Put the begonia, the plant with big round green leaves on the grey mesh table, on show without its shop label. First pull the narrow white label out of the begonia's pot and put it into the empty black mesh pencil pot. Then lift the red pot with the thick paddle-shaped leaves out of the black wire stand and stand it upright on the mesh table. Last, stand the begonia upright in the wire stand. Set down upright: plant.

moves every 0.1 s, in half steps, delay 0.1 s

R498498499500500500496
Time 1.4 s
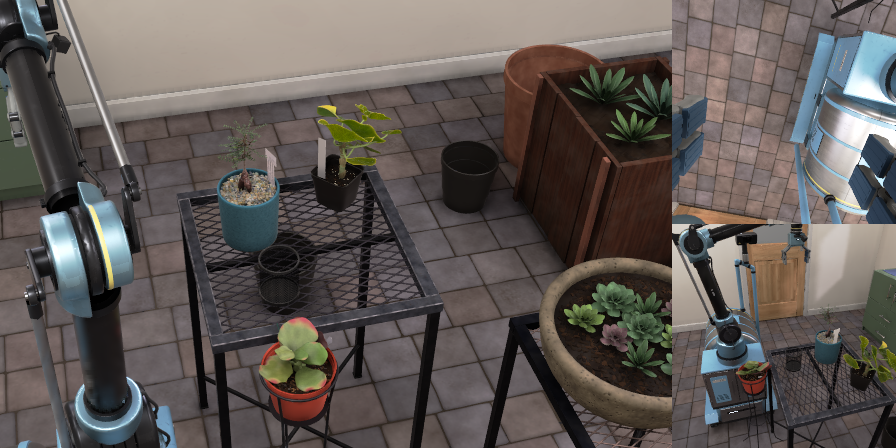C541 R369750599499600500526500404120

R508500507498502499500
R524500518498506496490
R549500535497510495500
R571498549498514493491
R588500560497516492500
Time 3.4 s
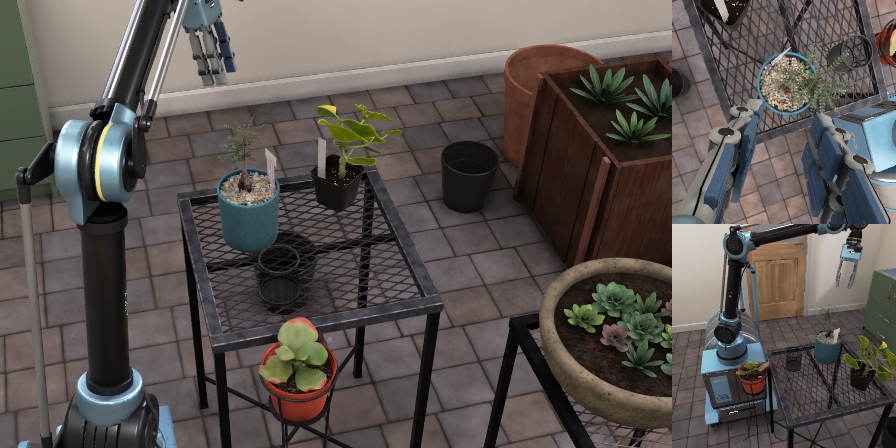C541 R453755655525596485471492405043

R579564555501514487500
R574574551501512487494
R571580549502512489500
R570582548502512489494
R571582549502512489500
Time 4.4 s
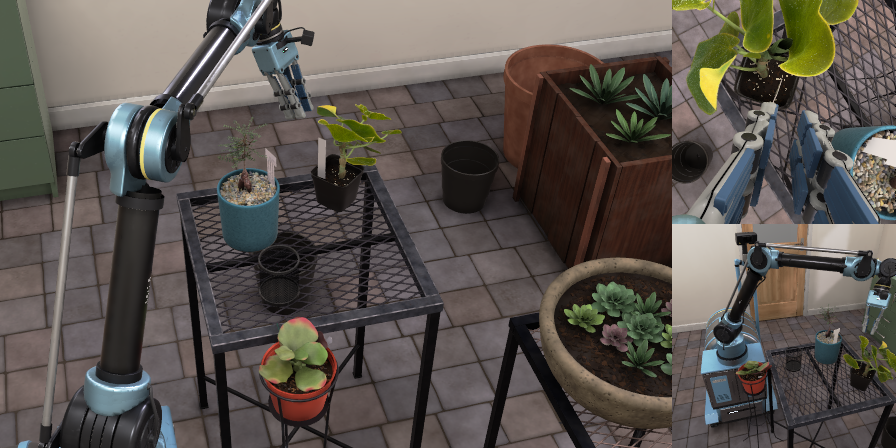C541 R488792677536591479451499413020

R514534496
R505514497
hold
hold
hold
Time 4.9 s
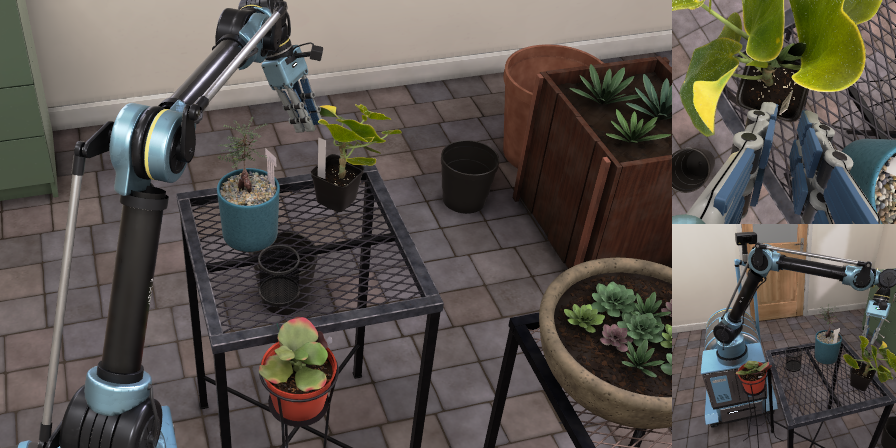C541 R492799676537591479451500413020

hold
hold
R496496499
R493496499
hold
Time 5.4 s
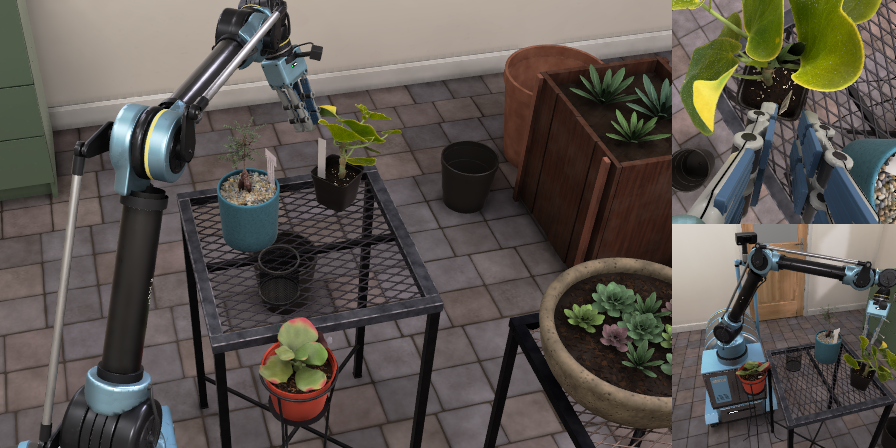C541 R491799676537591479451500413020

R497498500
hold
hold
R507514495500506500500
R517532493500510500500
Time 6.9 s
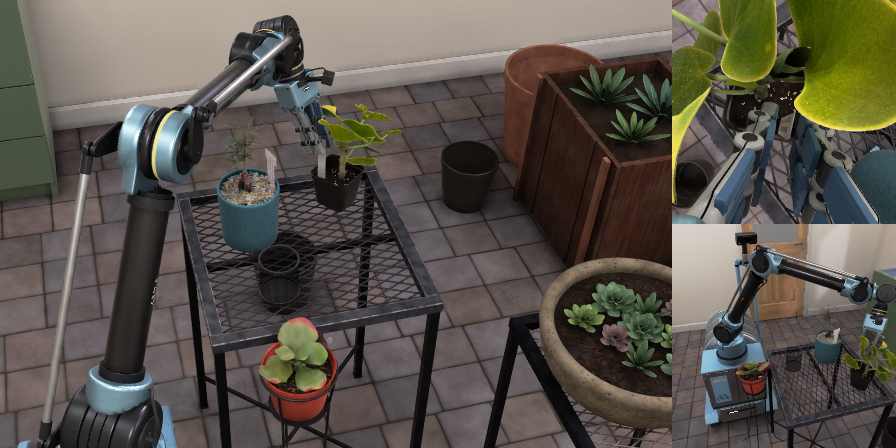C541 R498812673535591477445500416013

hold
hold
hold
R497496500
R497494500500500497500
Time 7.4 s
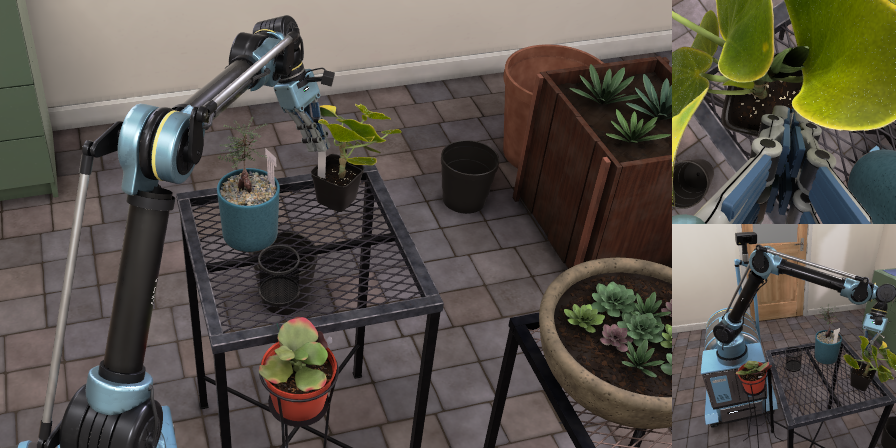C541 R498812673535591477445500416000

R497492500
R496492499
R496492499501500498500
R497492500501500496500
hold
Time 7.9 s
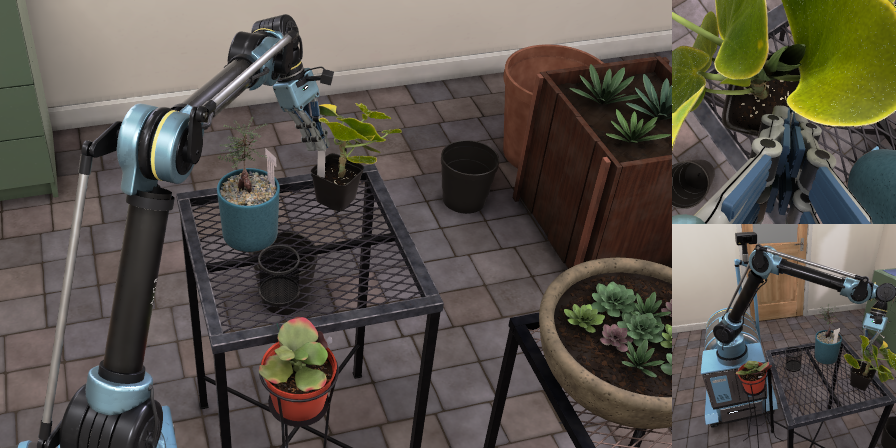C541 R497811673536590477445501416000

hold
hold
hold
R496494499
hold
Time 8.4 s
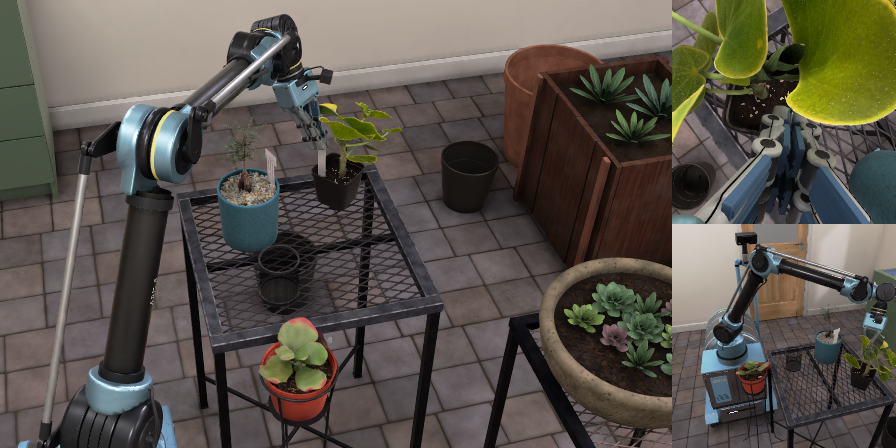C541 R497811673537590477445501416000

hold
hold
hold
hold
hold
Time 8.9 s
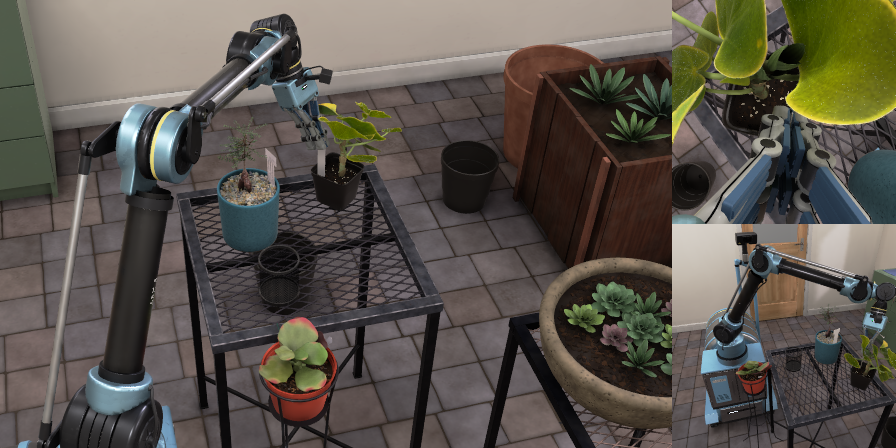C541 R497811673537590477445501416000

hold
hold
hold
hold
hold
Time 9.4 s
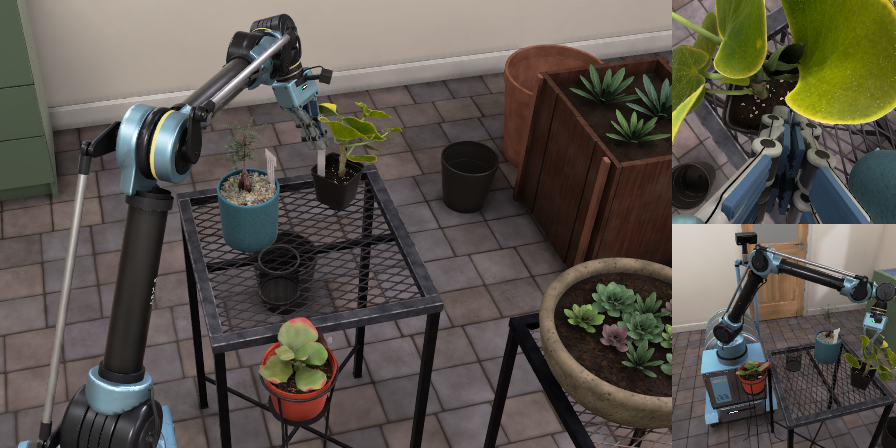C541 R497811673537590477445501416000

hold
hold
hold
hold
hold
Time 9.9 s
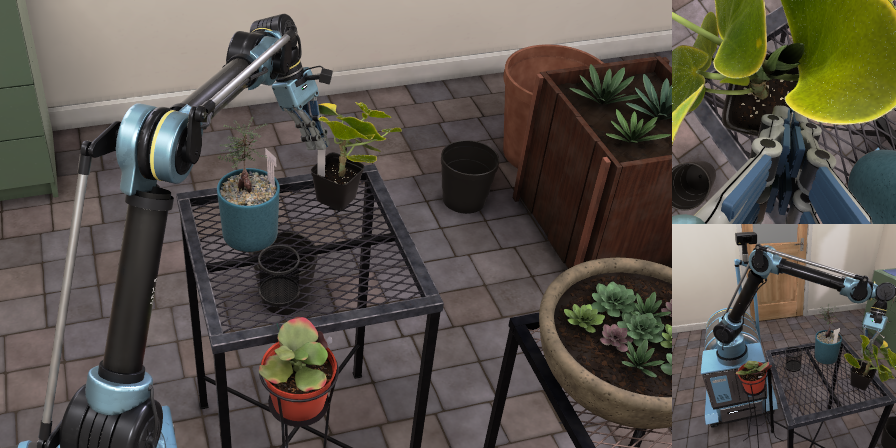C541 R497811673537590477445501416000

hold
hold
hold
hold
hold
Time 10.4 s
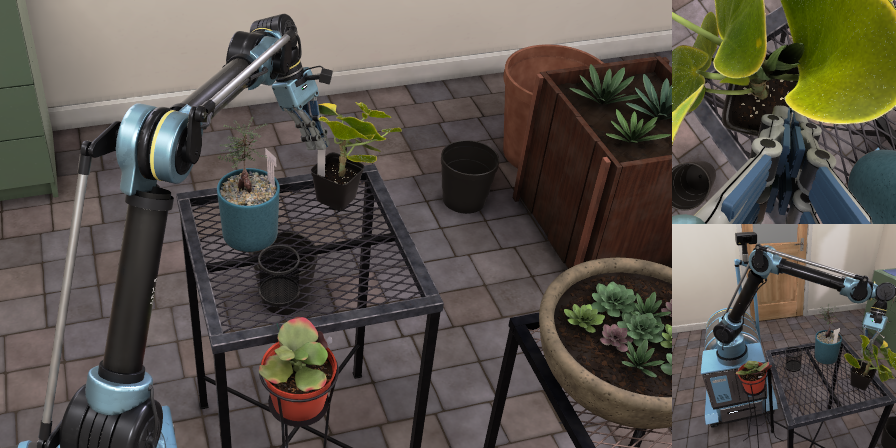C541 R497811673537590477445501416000

hold
hold
hold
hold
hold
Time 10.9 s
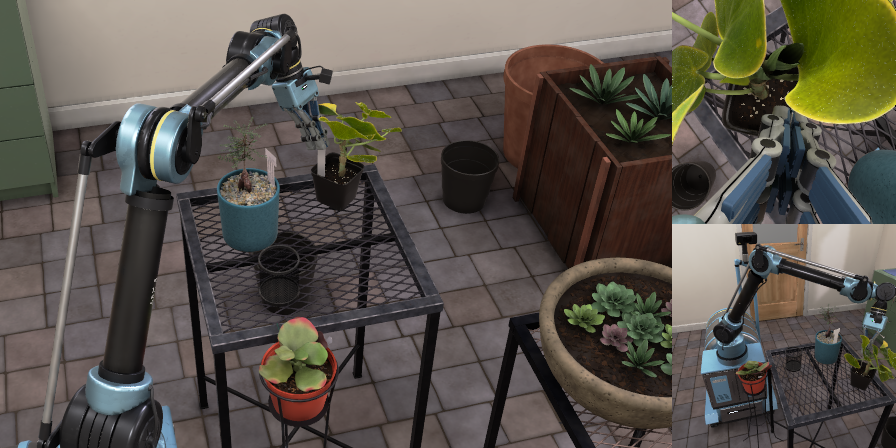C541 R497811673537590477445501416000

hold
hold
hold
hold
hold
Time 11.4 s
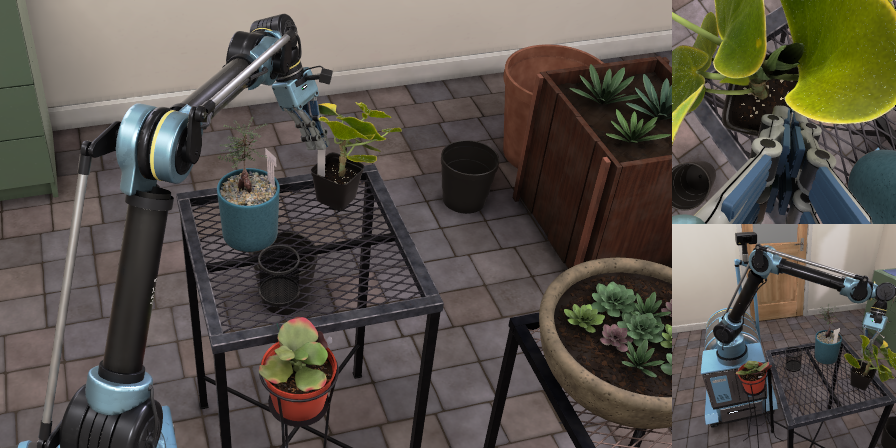C541 R497811673537590477445501416000

hold
hold
hold
hold
hold
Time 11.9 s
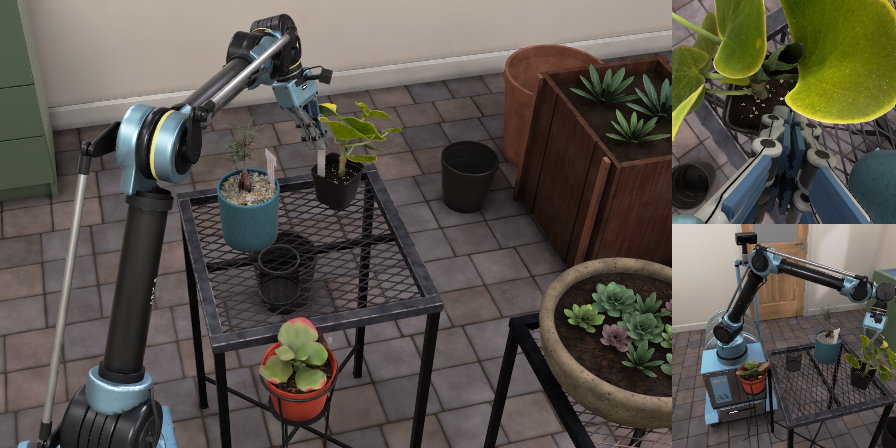C541 R497811673537590477445501416000

hold
hold
hold
hold
hold
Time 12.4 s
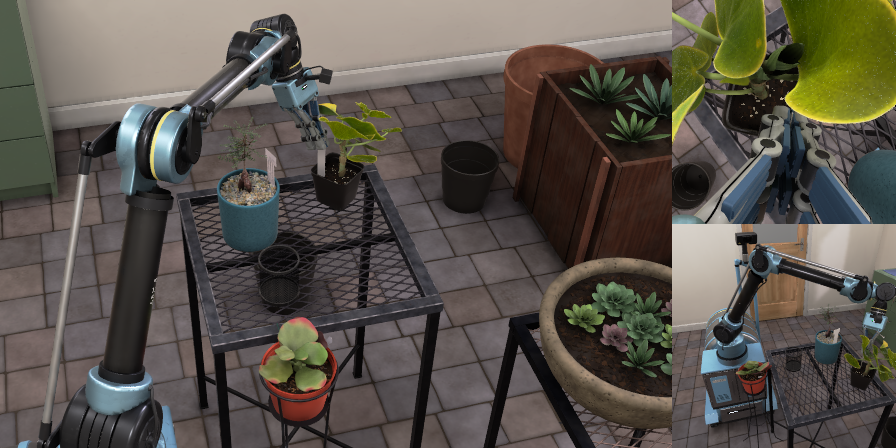C541 R497811673537590477445501416000

hold
hold
hold
hold
hold
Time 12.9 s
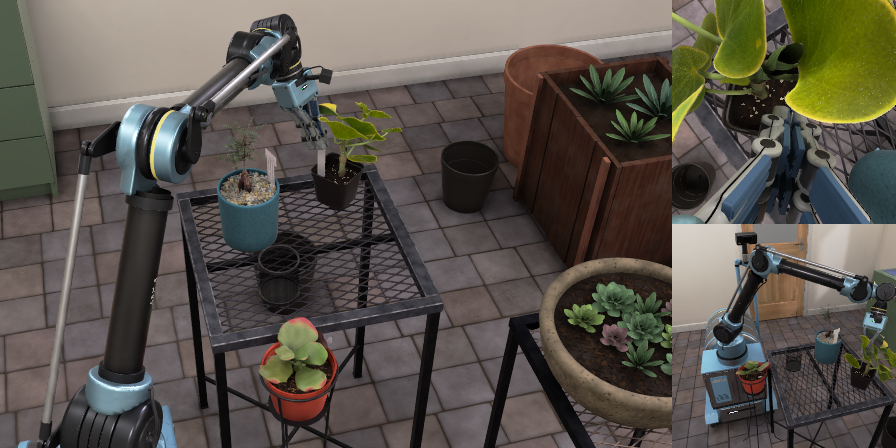C541 R497811673537590477445501416000

hold
hold
hold
hold
hold
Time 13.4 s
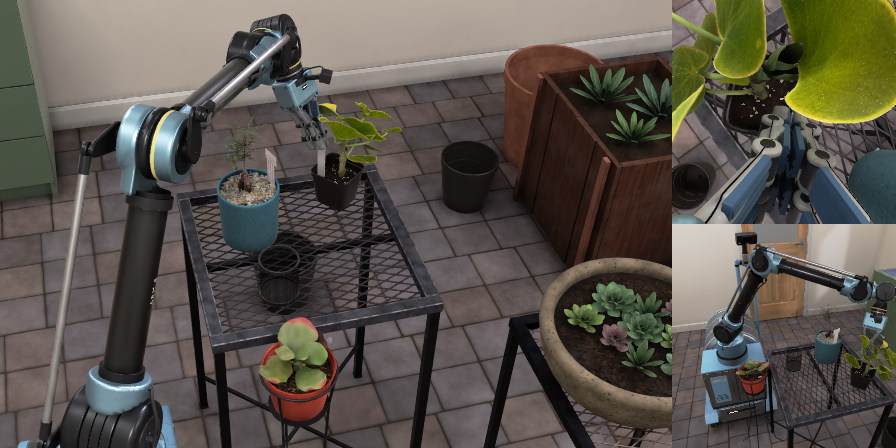C541 R497811673537590477445501416000

hold
hold
hold
hold
hold
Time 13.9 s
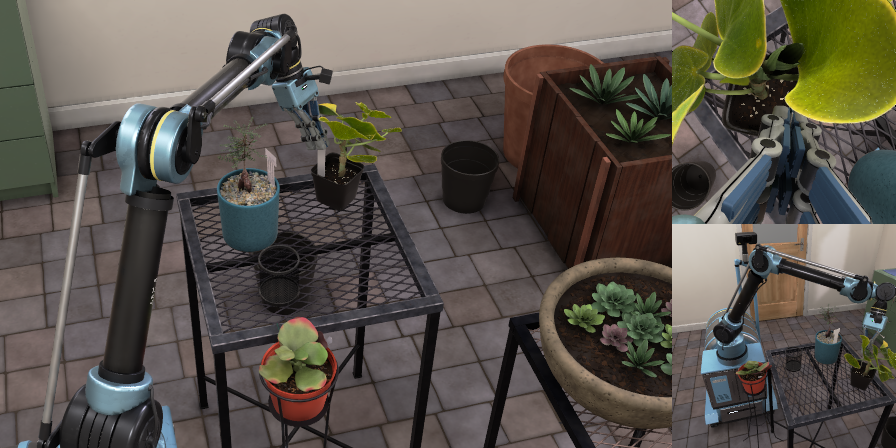C541 R497811673537590477445501416000

hold
hold
hold
hold
hold
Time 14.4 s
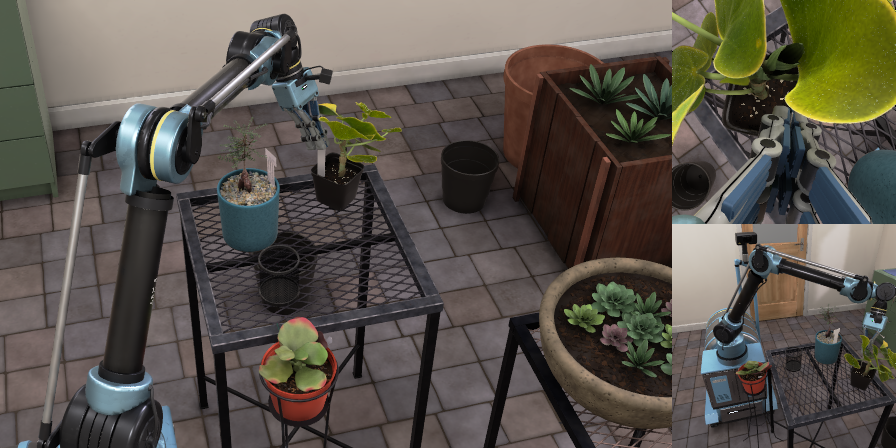C541 R497811673537590477445501416000

hold
hold
hold
hold
hold
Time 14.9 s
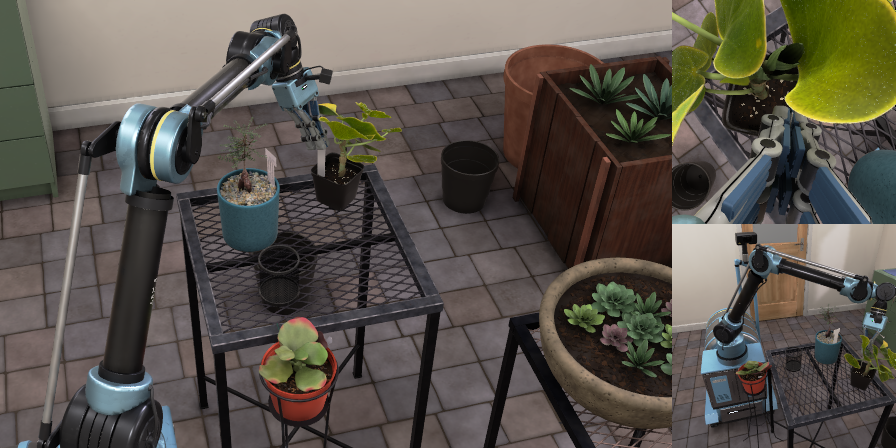C541 R497811673537590477445501416000

hold
hold
hold
hold
hold
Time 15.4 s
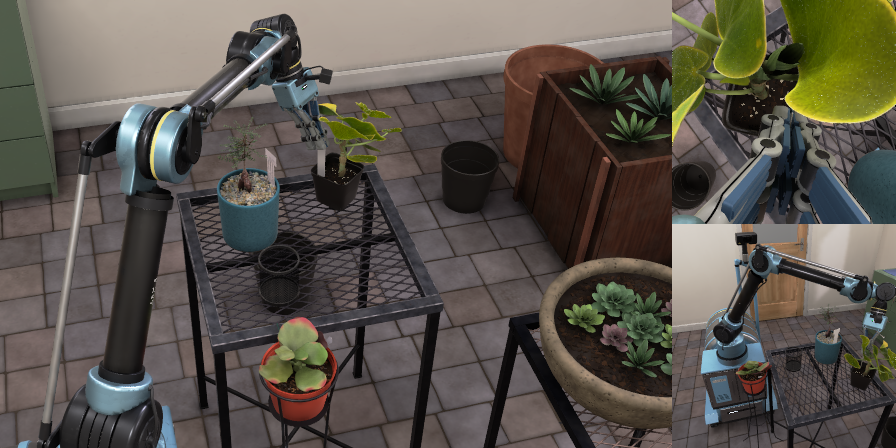C541 R497811673537590477445501416000

hold
hold
hold
hold
hold
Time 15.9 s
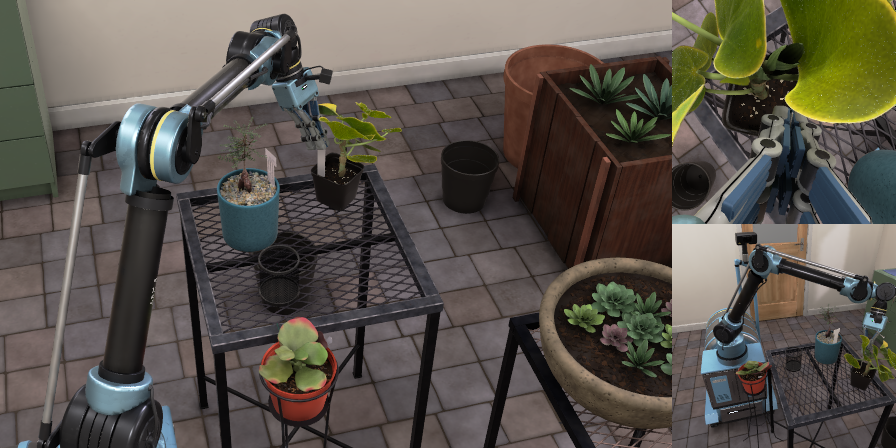C541 R497811673537590477445501416000

hold
hold
hold
hold
hold
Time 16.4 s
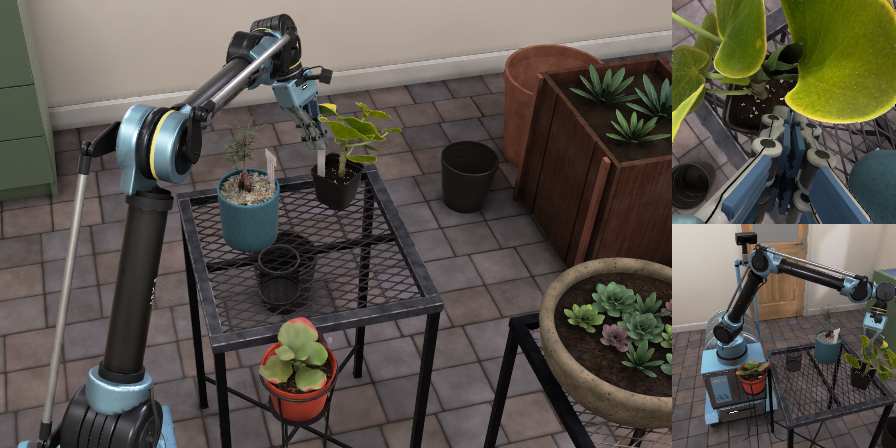C541 R497811673537590477445501416000

hold
hold
hold
hold
hold
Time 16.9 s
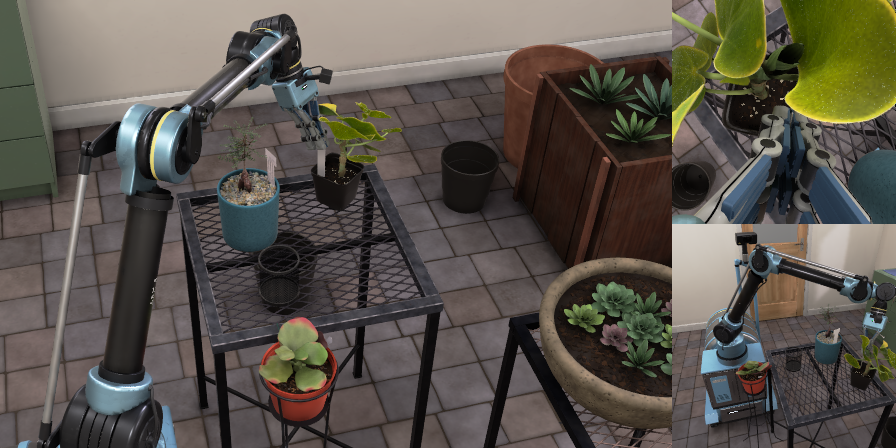C541 R497811673537590477445501416000

hold
hold
hold
hold
hold
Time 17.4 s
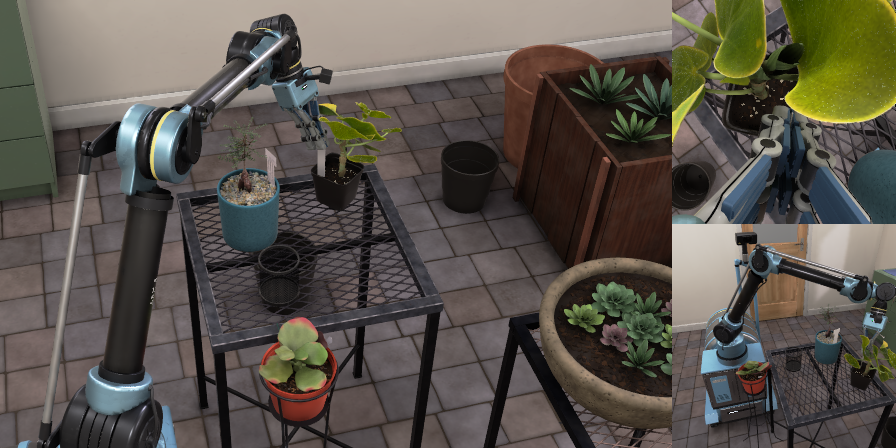C541 R497811673537590477445501416000

hold
hold
hold
hold
hold
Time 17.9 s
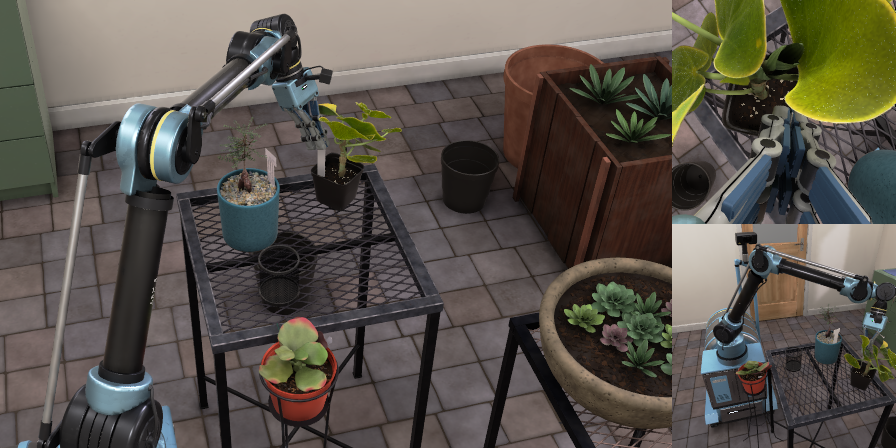C541 R497811673537590477445501416000

hold
hold
hold
hold
hold
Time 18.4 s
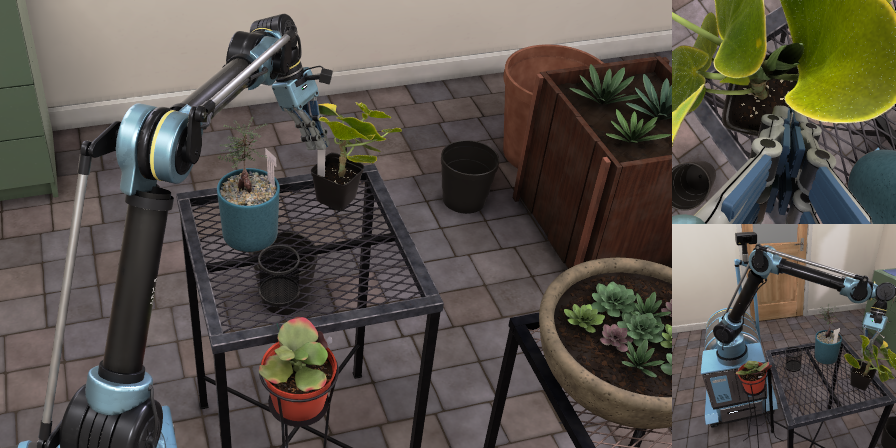C541 R497811673537590477445501416000

hold
hold
hold
hold
hold
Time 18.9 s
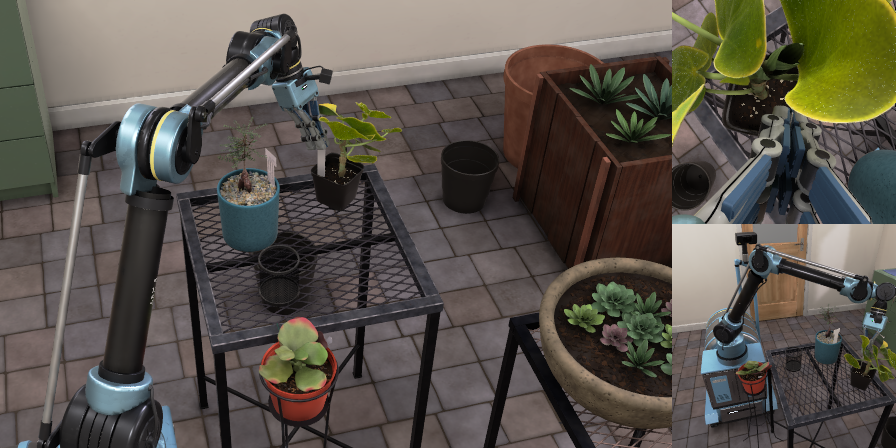C541 R497811673537590477445501416000

hold
hold
hold
hold
hold
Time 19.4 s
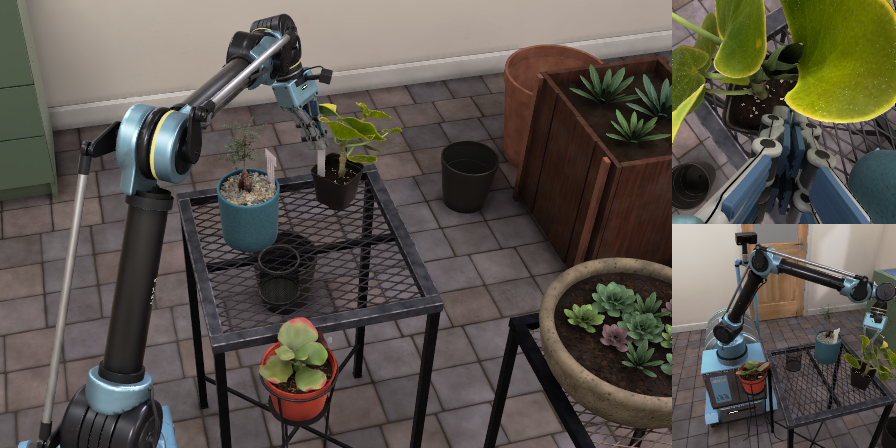C541 R497811673537590477445501416000

hold
hold
hold
hold
hold
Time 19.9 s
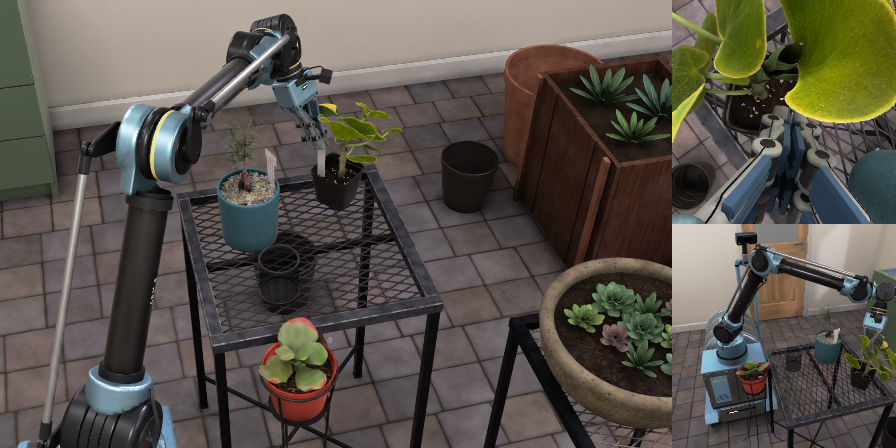C541 R497811673537590477445501416000

hold
hold
hold
hold
hold
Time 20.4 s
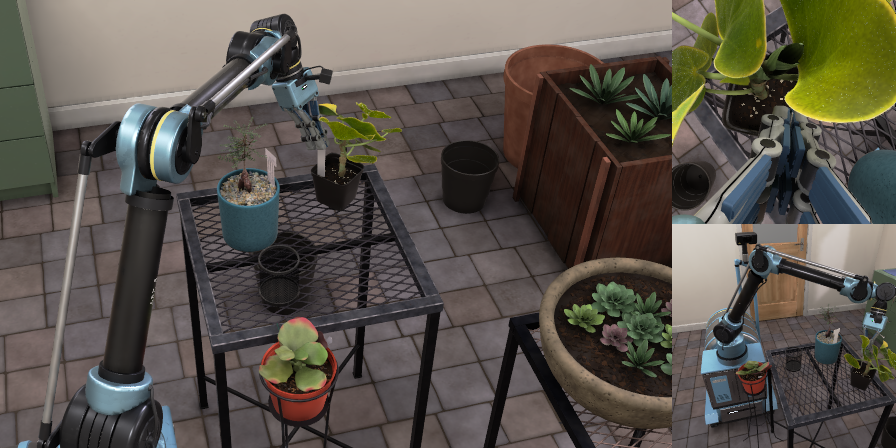C541 R497811673537590477445501416000

hold
R497494500
hold
R497496500
hold
